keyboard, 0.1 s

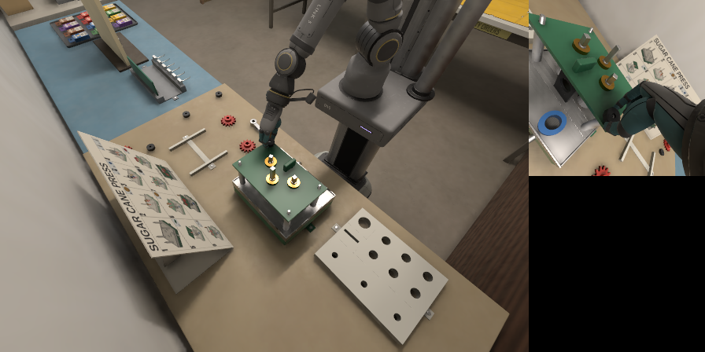R 13 545 480, 0 100 0, -58 0 -81, 13, tips 11 21 104, 13 55 105, 5 37 60. Base. Camera 718, 0 83 55, 100 1 0

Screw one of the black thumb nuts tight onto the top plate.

> e3 x13 middle 0 0 -2
